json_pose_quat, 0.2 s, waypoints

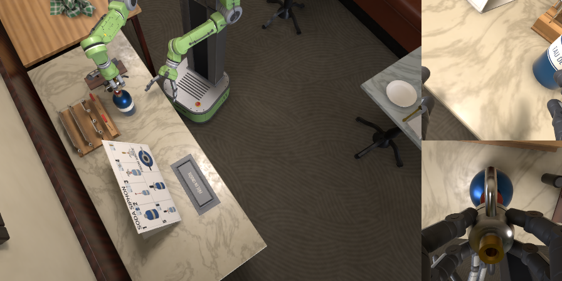R 588 39 1059, -1 0 -100, -21 -98 1, 26, tips 20 -21 145, 18 21 145, -18 21 145, -18 -22 145. L 456 165 901, 77 9 -63, 31 -92 24, 126, tips 18 73 147, 18 -73 147, -18 -73 147, -18 73 147. Base. Camera 872 798 2180, -27 -20 -94, -60 80 0
{"right": {"position": [0.588, 0.039, 1.059], "rotation": [0.002, 0.994, -0.108, -0.004], "gripper": 0.026, "thumb": [0.020, -0.021, 0.145], "index": [0.018, 0.021, 0.145], "middle": [-0.018, 0.021, 0.145], "ring": [-0.018, -0.022, 0.145]}, "left": {"position": [0.456, 0.165, 0.901], "rotation": [0.041, 0.881, 0.194, 0.430], "gripper": 0.126, "thumb": [0.018, 0.073, 0.147], "index": [0.018, -0.073, 0.147], "middle": [-0.018, -0.073, 0.147], "ring": [-0.018, 0.073, 0.147]}, "base": [0.000, 0.000, 0.000]}

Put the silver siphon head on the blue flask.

{"right": {"position": [0.587, 0.038, 1.059], "rotation": [0.000, 0.994, -0.108, 0.000], "gripper": 0.011, "thumb": [0.018, 0.002, 0.135], "index": [0.021, -0.014, 0.127], "middle": [-0.015, -0.013, 0.128], "ring": [-0.015, 0.014, 0.127]}, "left": {"position": [0.459, 0.121, 0.901], "rotation": [0.056, 0.856, 0.082, 0.508]}}
